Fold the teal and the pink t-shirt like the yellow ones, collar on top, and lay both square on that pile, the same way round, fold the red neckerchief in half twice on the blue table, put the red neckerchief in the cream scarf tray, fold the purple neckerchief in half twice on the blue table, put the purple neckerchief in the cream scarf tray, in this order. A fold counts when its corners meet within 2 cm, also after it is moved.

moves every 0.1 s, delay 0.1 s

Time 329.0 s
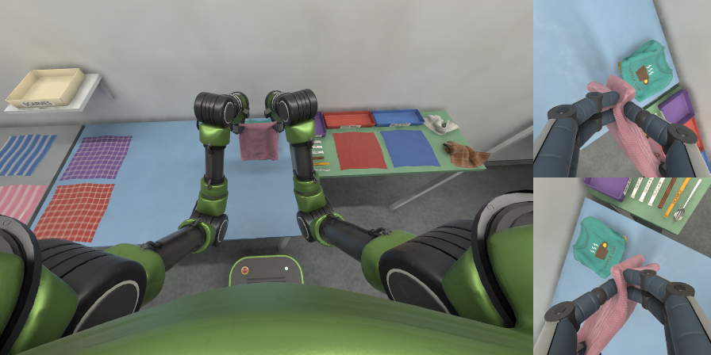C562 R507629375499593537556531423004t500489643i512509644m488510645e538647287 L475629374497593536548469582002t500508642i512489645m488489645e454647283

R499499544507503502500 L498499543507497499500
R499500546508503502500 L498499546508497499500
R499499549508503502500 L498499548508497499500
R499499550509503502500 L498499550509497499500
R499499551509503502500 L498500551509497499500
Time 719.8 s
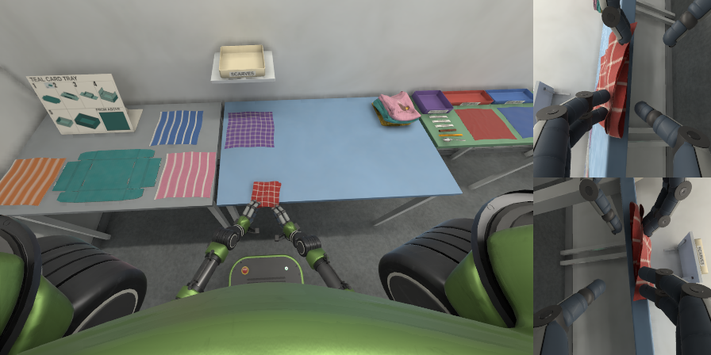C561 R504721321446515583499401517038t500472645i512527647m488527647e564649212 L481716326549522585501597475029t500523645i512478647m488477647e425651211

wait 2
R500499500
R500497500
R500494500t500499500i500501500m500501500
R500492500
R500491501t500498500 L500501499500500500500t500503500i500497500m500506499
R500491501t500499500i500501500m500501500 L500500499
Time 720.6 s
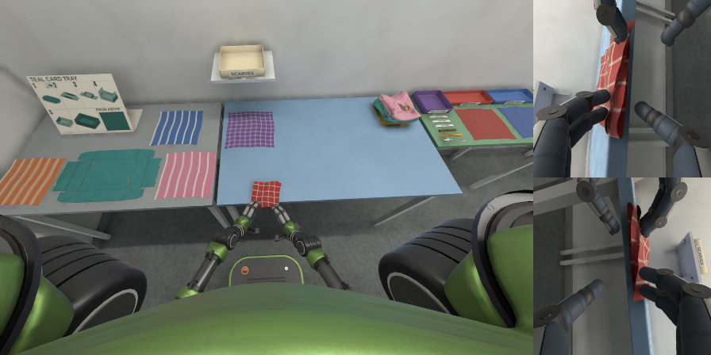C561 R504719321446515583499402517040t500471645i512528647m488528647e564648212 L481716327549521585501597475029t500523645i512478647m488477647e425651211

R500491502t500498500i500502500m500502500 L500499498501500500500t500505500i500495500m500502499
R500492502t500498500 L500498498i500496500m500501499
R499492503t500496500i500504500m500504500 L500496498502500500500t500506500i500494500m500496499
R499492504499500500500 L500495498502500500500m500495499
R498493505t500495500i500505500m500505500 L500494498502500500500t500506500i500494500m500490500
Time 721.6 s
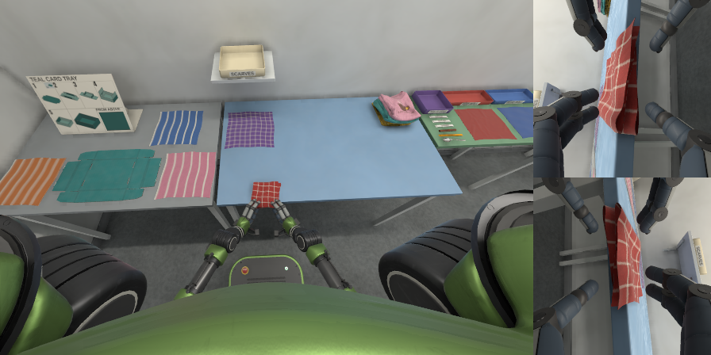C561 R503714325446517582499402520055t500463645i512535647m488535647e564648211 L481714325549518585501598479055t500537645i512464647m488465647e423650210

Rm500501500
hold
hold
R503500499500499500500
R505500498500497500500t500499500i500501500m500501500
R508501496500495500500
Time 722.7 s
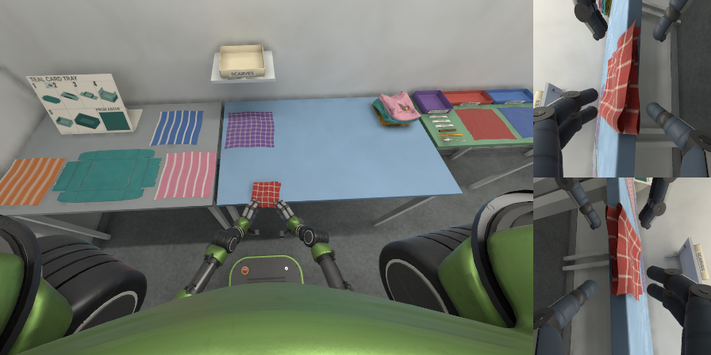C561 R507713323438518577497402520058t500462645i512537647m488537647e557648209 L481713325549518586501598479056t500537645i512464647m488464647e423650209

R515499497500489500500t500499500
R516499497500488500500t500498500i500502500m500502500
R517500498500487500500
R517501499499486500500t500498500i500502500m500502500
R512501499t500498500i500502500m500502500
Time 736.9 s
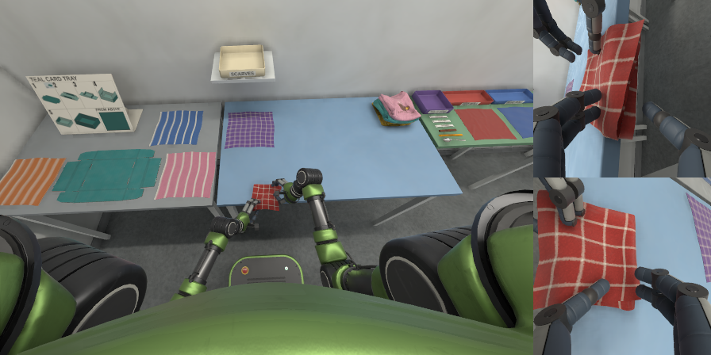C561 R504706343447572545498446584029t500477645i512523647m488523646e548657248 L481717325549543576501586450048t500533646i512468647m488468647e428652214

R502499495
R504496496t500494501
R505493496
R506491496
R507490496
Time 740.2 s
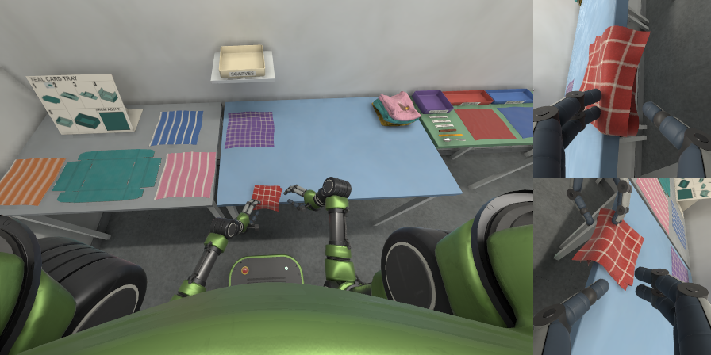C561 R519698331425555537472423557030t500476645i512523647m488523646e547656235 L481717325549543576501587450048t500533646i512468647m488468647e428652213

R505504487509484505500t500497500i500504500m500504500
R504505487509484505500 Lm500507499
R504507486508485506500t500496500i500504500m500504500
R504508486508485506500i500503500m500503500
R504510487507486507500t500496500i500504500m500504500
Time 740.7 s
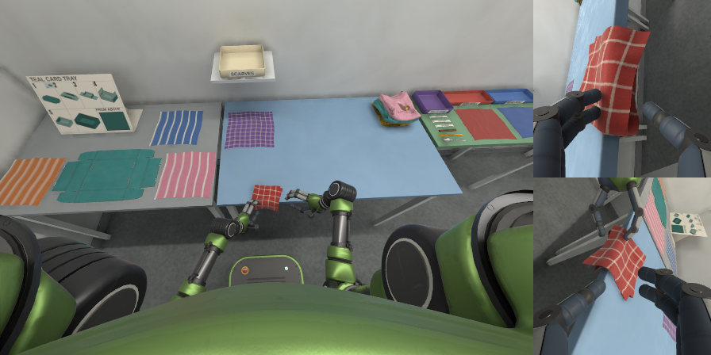C561 R521699326415545526468415542039t500471645i512527646m488527646e545656234 L481717325549543576501587450048t500533646i512468647m488468647e428652213

R503510488507487507500
R502511489507488507500t500497500i500504500m500504500
R502511490507490506500
R502512492506492506500t500495500i500505500m500505500
R501512494506494506500
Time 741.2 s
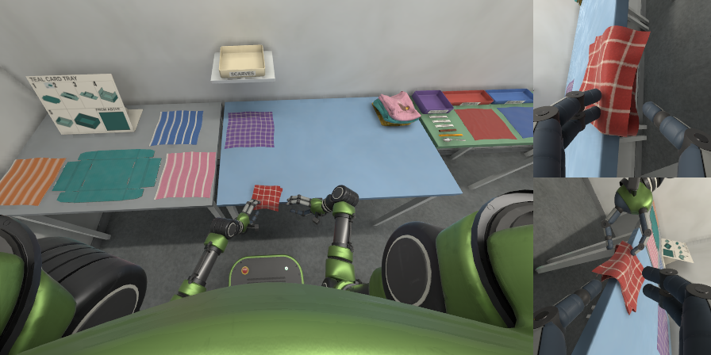C561 R522703321407535515470409528048t500467645i512532646m488532646e545656236 L481717325549543576501587450048t500533646i512468647m488468647e428652213

R500513495505495506500t500494500i500506500m500506500
R500514495505497506500
R499515496505499505500t500494500i500506500m500506500
R499516496505500505500
R499516496505501505500t500495500i500506500m500506500
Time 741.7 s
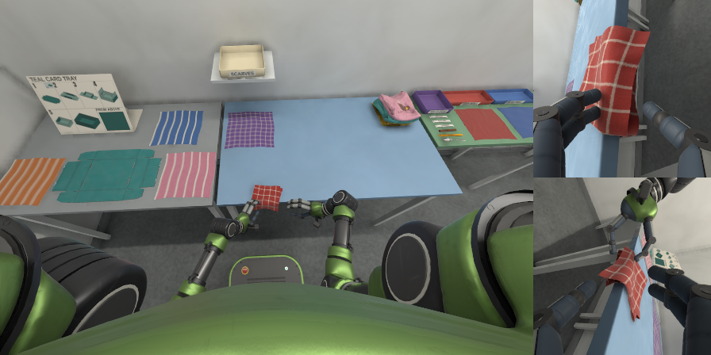C561 R522709319404526512476405520062t500460645i512539646m488539646e544656237 L481717325549543576501587450048t500533646i512468647m488468647e428652213

R499517497504501505500m500504500
R499517497504501505500t500495500i500505500m500505500
R498517498504501504500
R498517498504501504500t500495500i500505500m500505500
R498516498504501504500 Lm500507498
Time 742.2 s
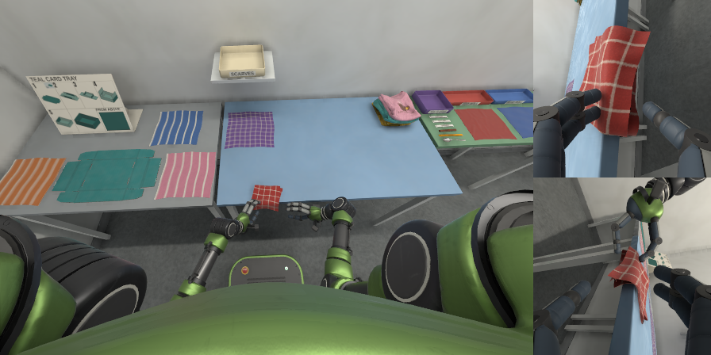C561 R521715318403519514483403514074t500454645i512545646m488545646e544657237 L481717325549543576501587450048t500533646i512468647m488468647e428652213

R499514499
Ri500501500m500501500
Lm500506499
hold
hold
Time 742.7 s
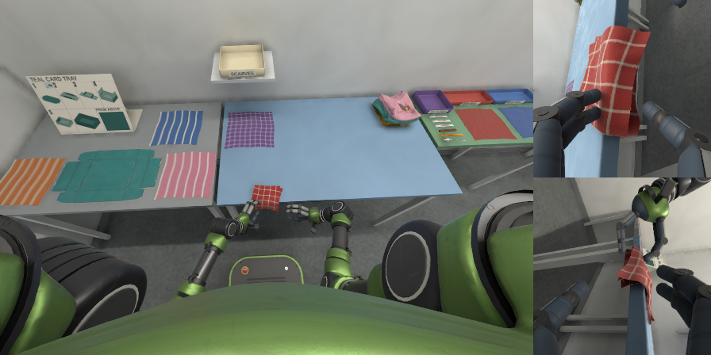C561 R521719318402516516486402512080t500451645i512548646m488548647e544657239 L481717325549543576501587450047t500533646i512468647m488468646e428652213

R498498501500501501500t500502500i500499500m500499500
R497496502501502501500t500501500
R496495504501504501500t500506500i500496500m500496500
R496493504501505501500t500503500
R496493505501505501500t500506500i500496500m500496500
R496492505501505501500t500502500i500497500m500497500 Lm500506500
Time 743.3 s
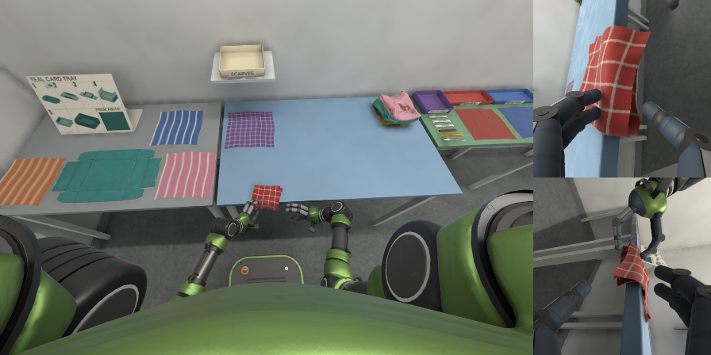C561 R520718320403514519488401511073t500455645i512545646m488545646e544657238 L481717325549543576501587450048t500533646i512468647m488468646e428652213

R495491506502506501500t500506500i500496500m500496500
R495491506502506502500t500501500
R495491507502507502500t500506500i500496500m500496500
R495491507501506502500t500501500
R495491507501506501500t500505500i500496500m500496500
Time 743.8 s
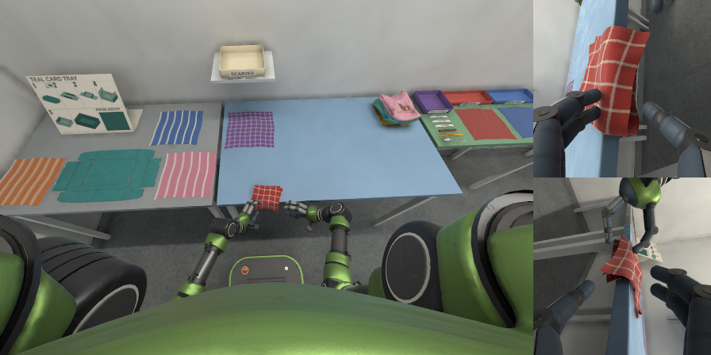C561 R518714322405512527490401510063t500460645i512540646m488540647e543656235 L481717325549543576501587450048t500533646i512468647m488468647e428652213

R495491506501506501500t500501500i500499500m500499500
R495491506502506501500t500504500i500497500m500497500
R495492505502506501500t500501500i500499500m500499500
R496493505501505501500t500499500i500498500m500498500 Lm500506499
R496494504501504501500t500499500
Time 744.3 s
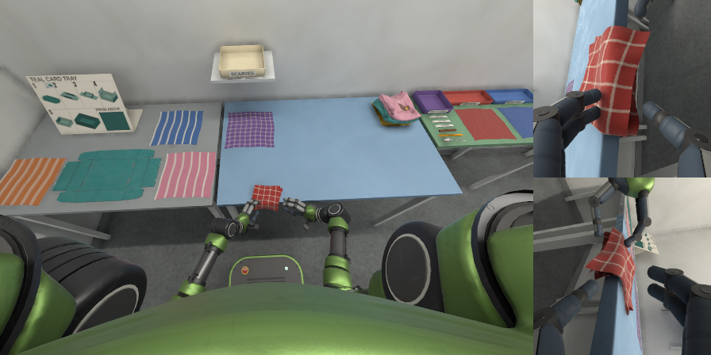C561 R516711325407510535492401509057t500464645i512537647m488537647e543656231 L481717325549543576501587450048t500533646i512468647m488468647e428652213

Rt500499500
hold
hold
hold
R498499501
R496499502
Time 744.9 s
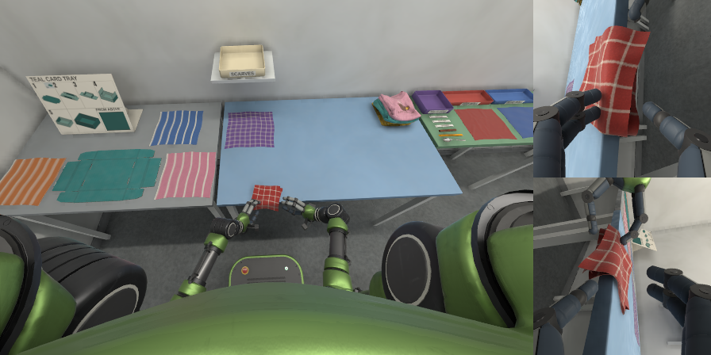C561 R515710326408509537493401509057t500463645i512537647m488537647e543655230 L481717325549543576501587450048t500533646i512468647m488468647e428652213

R495499503
R494500504
R493500503
R492500503
R492499502
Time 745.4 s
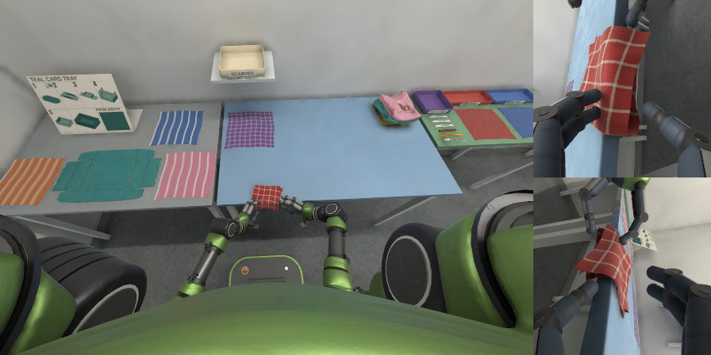C561 R513710327408509537493401509057t500463645i512537647m488537647e543655230 L481717325549543576501587450048t500533646i512468647m488468647e428652213

R492499502
R492499501
R492500500
R492500499
R492500499
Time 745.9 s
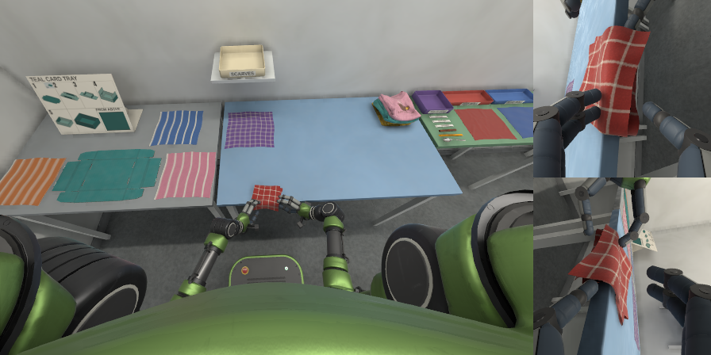C561 R510710328408509537493401509057t500463645i512537647m488537647e544655230 L481717325549543576501587450048t500533646i512468647m488468647e428652213

R492500499
R492500499
R492500499
R493499500
R493499500
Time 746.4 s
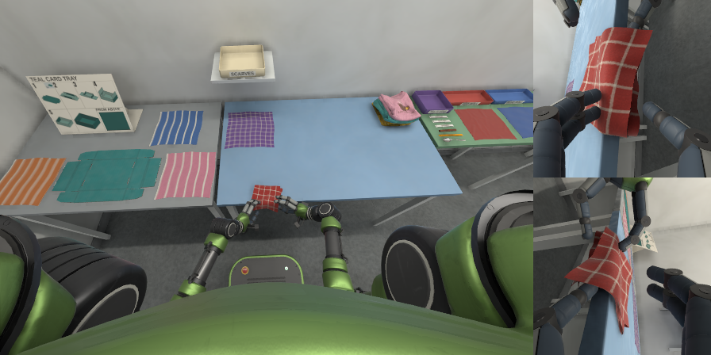C561 R507710328408509537493401509057t500463645i512537647m488537647e545655229 L481717325549543576501587450048t500533646i512468647m488468647e428652213

R493499500
R493500499
R493500499
hold
hold
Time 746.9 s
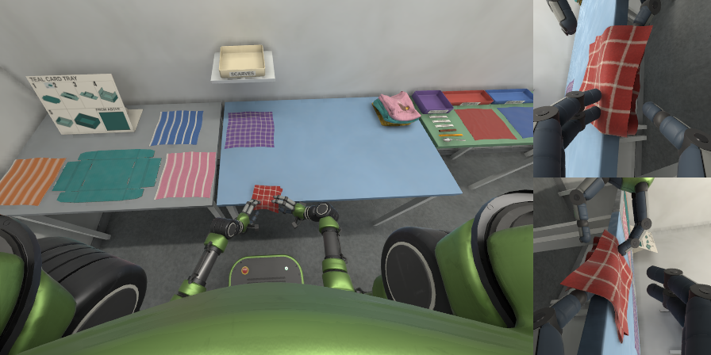C561 R504710328408509537493401509057t500463645i512537647m488537647e546655229 L481717325549543576501587450048t500533646i512468647m488468647e428652213

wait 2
R500500499
R500500498
R501499497
R501499496
R501499496
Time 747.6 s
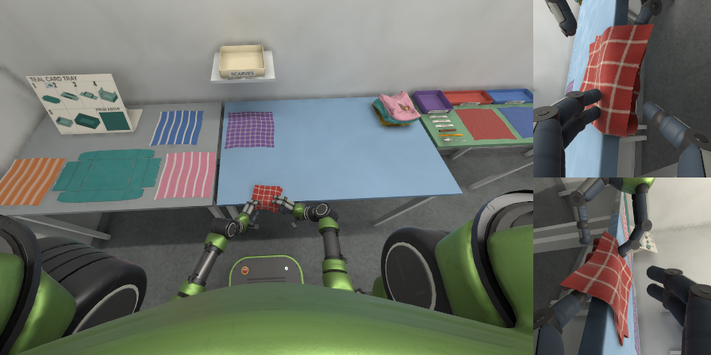C561 R504710327408509537493401509057t500463645i512537647m488537647e546655228 L481717325549543576501587450048t500533646i512468647m488468647e428652213

R501499495
R501499495
R501499495
R501499495 Lm500505499
R500499496
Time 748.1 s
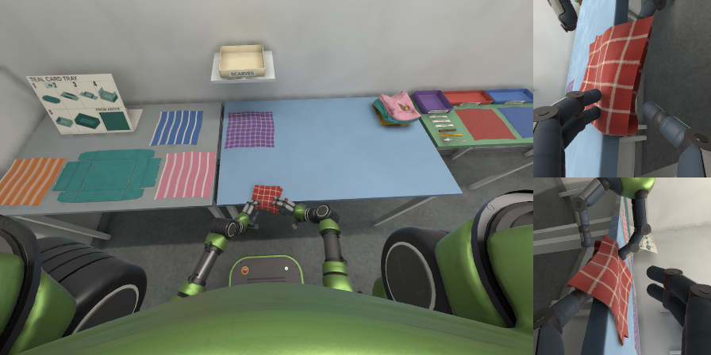C561 R504709325408509538493401509057t500463645i512537647m488537647e546655227 L481717325549543576501587450048t500533646i512468647m488468647e428652213

R500499496
R500499496
R501499496
R501500496
R501500497 Lm500505499
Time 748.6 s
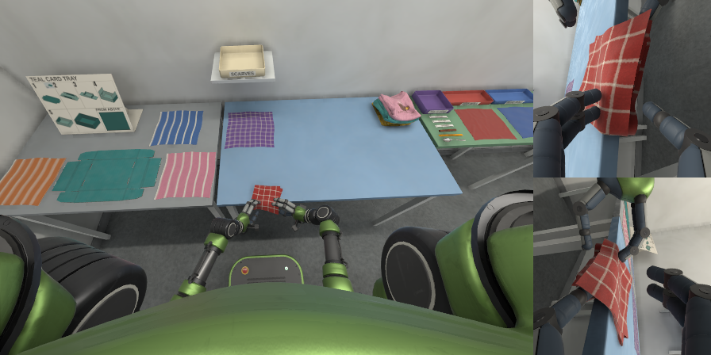C561 R504709324408509538493401509057t500463645i512537647m488537647e545654225 L481717325549543576501587450048t500533646i512468647m488468647e428652213

hold
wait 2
R498500499 Lm500506499
R496500498
R494500497
R494500497
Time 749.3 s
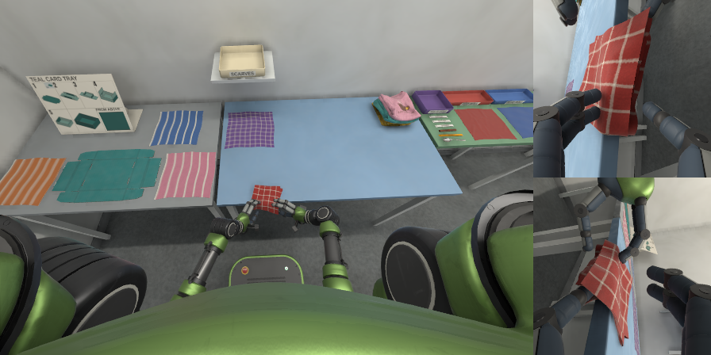C561 R504709323408509538493401509057t500463645i512537647m488537647e545654225 L481717325549543576501586450048t500533646i512468647m488468646e428652213

R495500497
R495500497
R496499496
R496500496
R497500495
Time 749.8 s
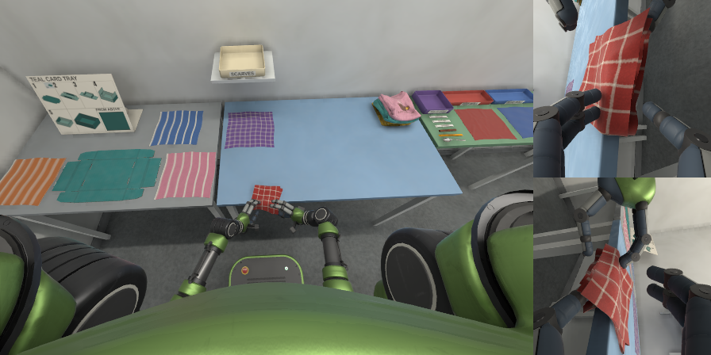C561 R502709322408509537493401509057t500463645i512537647m488537647e546654223 L481717325549543576501586450048t500533646i512468647m488468646e428652213

R498501495
R498501494
R499502493
R499502493
R499503493
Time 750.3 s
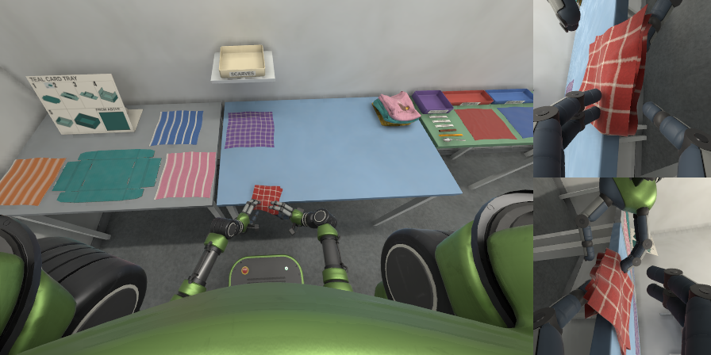C561 R501710320408509538493401509057t500463645i512537647m488537647e546653222 L481717325549543576501587450048t500533646i512468647m488468646e428652213

R499503493
R500503493
hold
hold
Lm500506500
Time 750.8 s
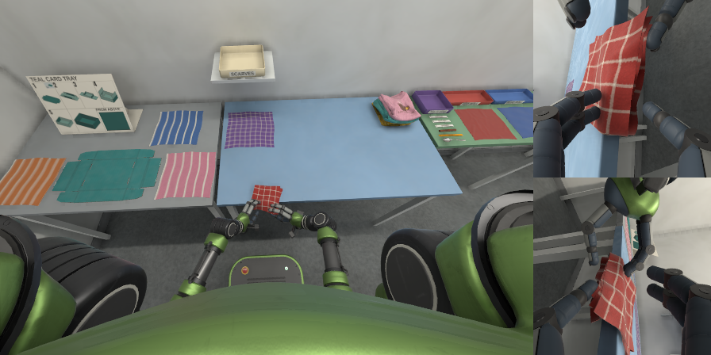C561 R501711318408509537493401509057t500463645i512537647m488537647e546653220 L481717325549543576501587450048t500533646i512468647m488468646e428652213

R500500499
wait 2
R501500499
R502500498 Lm500506499
R504501497
R505502496
R506502496
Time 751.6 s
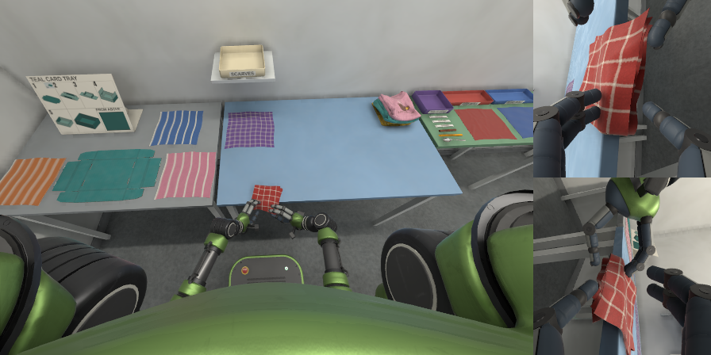C561 R501711317408509537493401509057t500463645i512537647m488537647e546653219 L481717325549543576501587450048t500533646i512468647m488468647e428652213

R506503495t500498500i500501500m500501500
R508504495
R509505495t500497500i500503500m500503500
R511507495500499500500i500502500
R513508495499498500500t500497500i500503500m500503500
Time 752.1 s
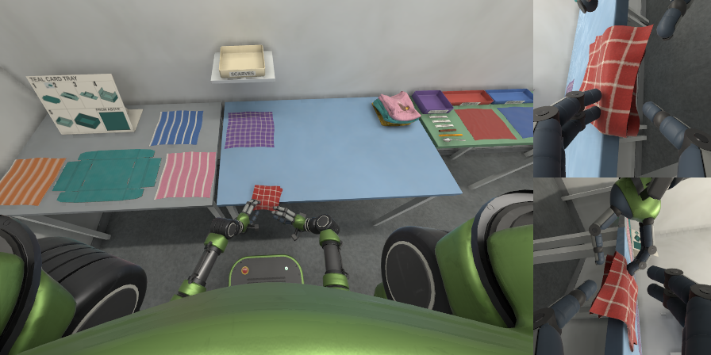C561 R504712315408509537493401509059t500461645i512537647m488537647e544652219 L481717325549543576501587450048t500533646i512468647m488468647e428652213

R514509496499497499500
R515509497499496499500t500497500i500503500m500503500
R515509498499495499500
R515508500499495499500t500497500i500504500m500504500
R515506501499494499500
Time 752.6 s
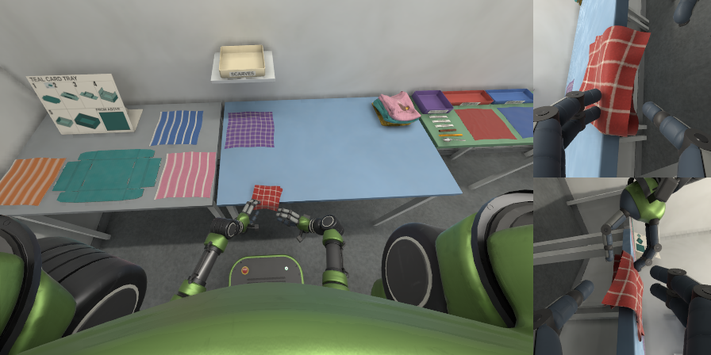C561 R509716314406510534492401509067t500458645i512541647m488541647e541653222 L481717325549543576501587450048t500533646i512468647m488468647e428652213

R515506502498493498500t500497500i500504500m500503500
R515504504498493498500m500502500
R515504505498493498500t500497500i500503500m500503500
R515503506498493498500 Lm500506499
R515503507498493499500t500497500i500503500m500503500
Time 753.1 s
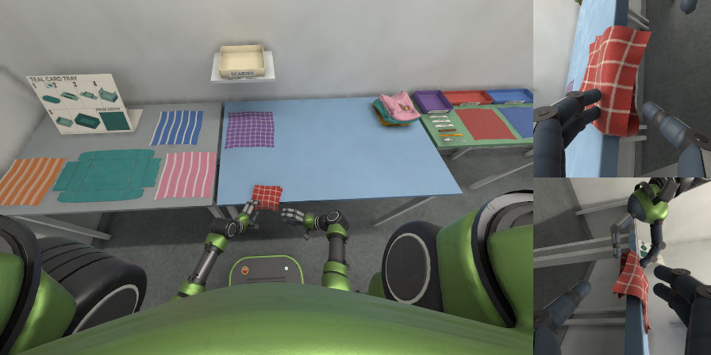C561 R515718314404513525490401511074t500454645i512545647m488545647e541655229 L481717325549543576501587450048t500533646i512468647m488468647e428652213

R515503508499493499500 Lm500506498
R514502508499493499500
R510501506m500501500
hold
hold
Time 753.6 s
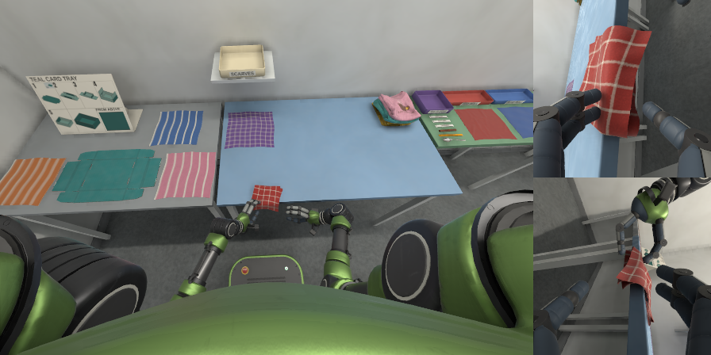C561 R521719317402515516487401511079t500451645i512548647m488547647e544657238 L481717325549543576501587450048t500533646i512468647m488468646e428652213

hold
Lm500505500
hold
R500499500t500501500i500499500m500499500 Lm500506500
R500494500499500498500t500506500i500496500m500496500
R501489500498500497500t500504500m500497500
R501484500497500496500t500504500m500497500
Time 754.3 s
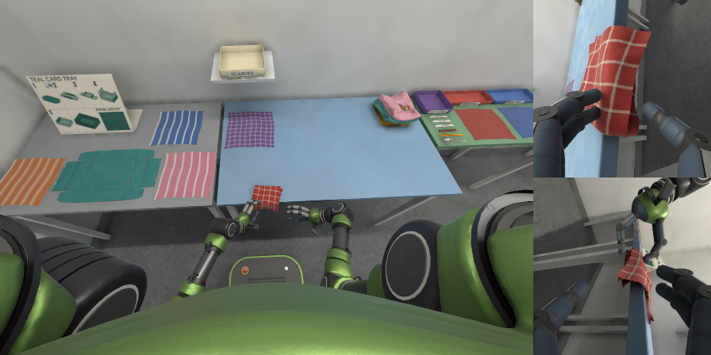C561 R521719317402515516486402512077t500453645i512547647m488547647e544657238 L481717325549543576501587450048t500533646i512468647m488468646e428652213

R501482500496501496500t500509500i500492500m500492500
R501481501496500496500t500502500i500499500m500499500
R501481502495500495500t500507500i500494500m500494500
R501481503496500495500t500501500i500497500m500497500
R500482503495501495500t500505500i500496500m500496500
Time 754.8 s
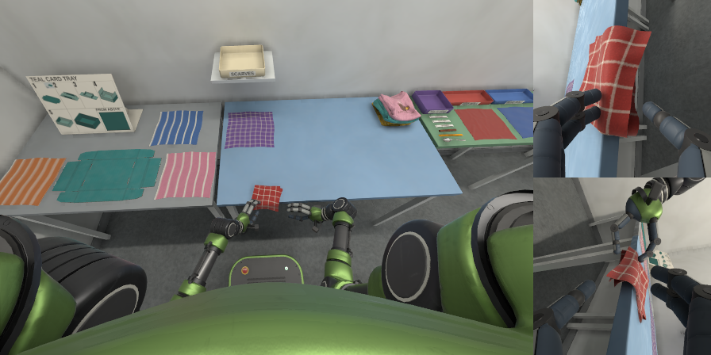C561 R522712318404522515481403516064t500460645i512541647m488541647e543656236 L481717325549543576501587450048t500533646i512468647m488468647e428652213

R500483503495501495500t500502500i500497500m500497500
R499483503495502495500t500504500
R500485504495502494500t500509498i500493499m500493499
R499486505495504494500t500504500i500495500m500495500
R499487506495505494500i500495500m500495500 Lm500507500
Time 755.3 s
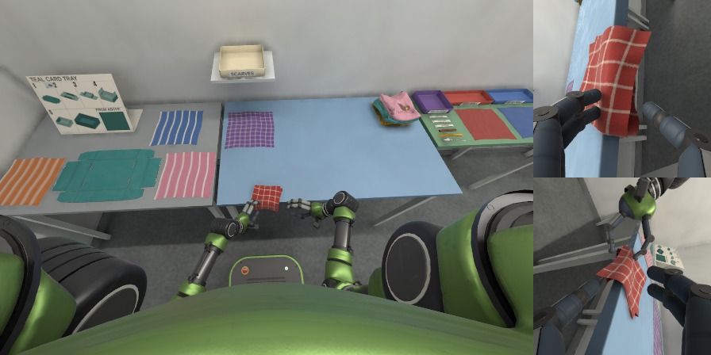C561 R522706319406530515474406523053t500466645i512536646m488536647e544656235 L481717325549543576501587450048t500533646i512468647m488468647e428652213

R498488507495507494500t500502500i500498500m500498500
R498488509494509494500t500509498i500494499m500494499
R497489511494511494500t500504500i500495500m500495500 Lm500507499
R496489513493512494500
R495490515493514494500t500501500
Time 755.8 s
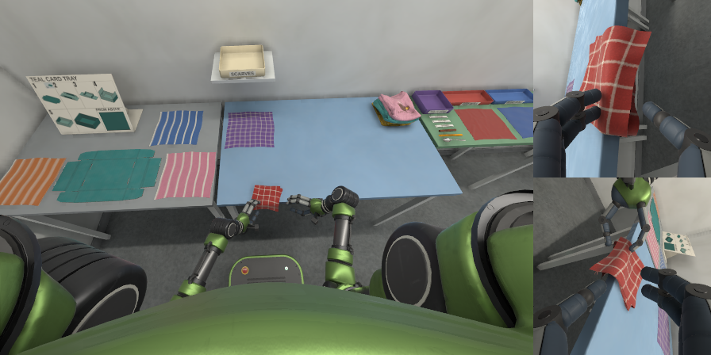C561 R521701322410539521469411533038t500474644i512529646m488529646e544656233 L481717325549543576502587450048t500533646i512468647m488468647e428652213

R494491516492515494500t500501501i500498501m500498501
R493492516492516495500t500503500i500498500m500498500
R493494515491517495500t500508498i500493498m500493498
R492495514490518495500t500501500i500498500m500498500
R490497514489519495500t500506499i500494499m500494499
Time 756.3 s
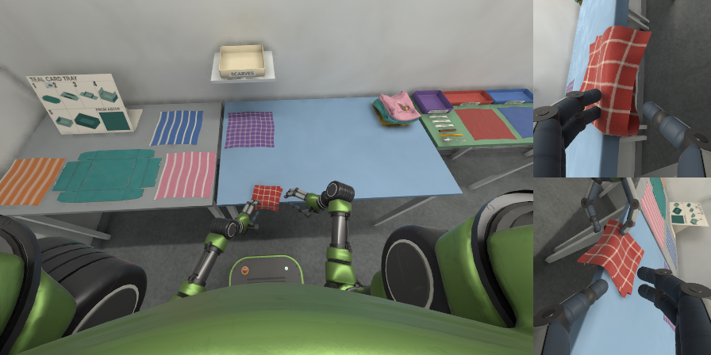C561 R519699329419549534470417548032t500476645i512525646m488525646e546656233 L481717325549543576501587450047t500533646i512468647m488468647e428652213

R487500515488519495500t500497502i500500501m500500501
R483501516487519496500t500504499i500497499m500497499
R479503516487518496500t500497501i500502501m500501501
R477504516487518497500 Lm500507498
R476505515488517497500i500502501m500502501
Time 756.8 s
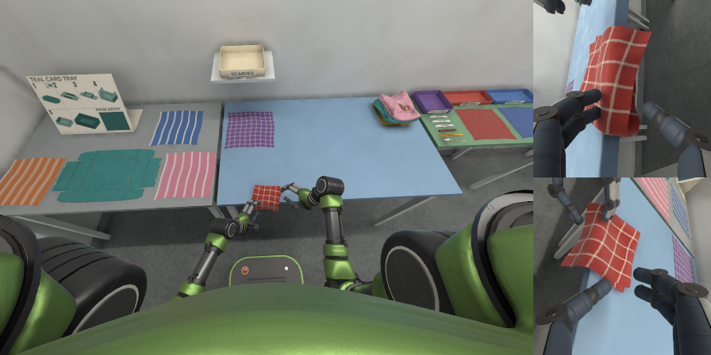C561 R514699335433560544480428567025t500479644i512521646m488521646e548656236 L481717325549543576501587450047t500533646i512468647m488468647e428652213

R477505514489515498500
R479505513490513498500 Lm500506499
R483505510491511499500
R487506508492510499500
R491506506494508499500
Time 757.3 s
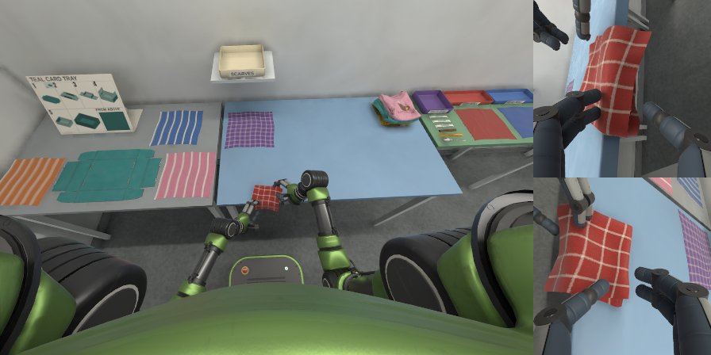C561 R506701341444569546493440580030t500476645i512523647m488523647e549657244 L481717325549543576501587450047t500533646i512468647m488469646e428652213

R495506504496505500500
R498507503498503500500
R500507502
R500508501500500500500
R500507501
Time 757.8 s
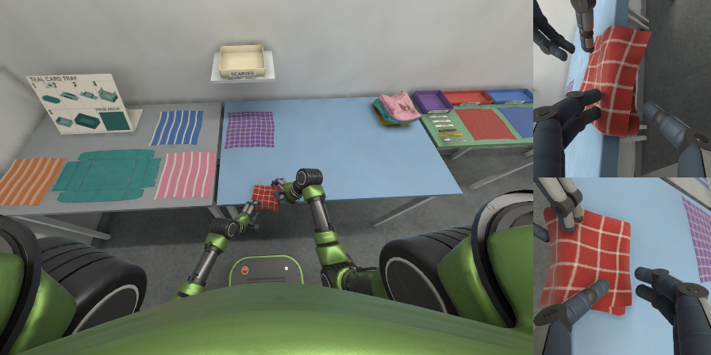C561 R504704343448572546498445583030t500476645i512523647m488523647e548657247 L481717325549543576501587450047t500533646i512468647m488469646e428652213

R500507500
R500507500501499500500
L500499496500500500500
L500496494m500506500
L500493491
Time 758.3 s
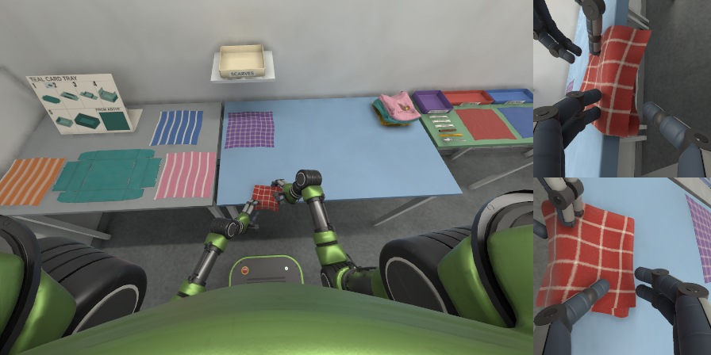C561 R504706343447571546498444583029t500477645i512523647m488523647e548657247 L481717325549543576501587450047t500533646i512468647m488469646e428652213

Rt500498501 L500491491
R500501500 L500490492
Rt500497501 L500490494t500499500i500501500m500499500
L500488495499500500500m500496500
Rt500496501 L500487497498500500500t500498500i500502500
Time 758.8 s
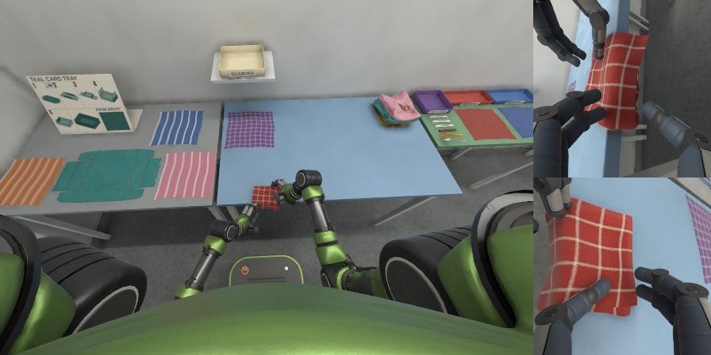C561 R504707343447571546498444583028t500478645i512523647m488523647e548657247 L481714322549543576501586450045t500533646i512468647m488474646e426650210

L500486498496500500500
L500485498495500500500i500501500m500500501
Rt500496501 L500485498493500499500i500502500m500501500
Rt500495501 L500484499492500499500t500499500i500501500m500500501
L500485499491500499500t500495498i500503499m500503499
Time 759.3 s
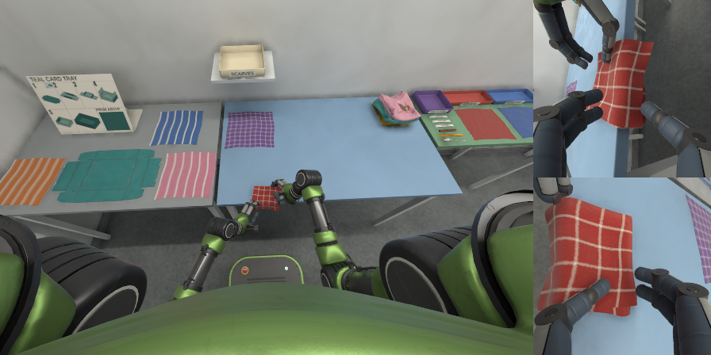C561 R504707343447571546498444583029t500477645i512523647m488523647e548657247 L481709320549547573502584445044t500531646i512470647m488470647e426650209

L500485500491500500500t500499500i500501500m500501500
Rt500495501 L500487502491500500500t500495499i500504499m500504499
L500488504491500500500t500499500i500503500m500503500
L499489509491500500500t500497500i500502500
Rt500495501 L499489514491500500500t500492498i500506499m500506499
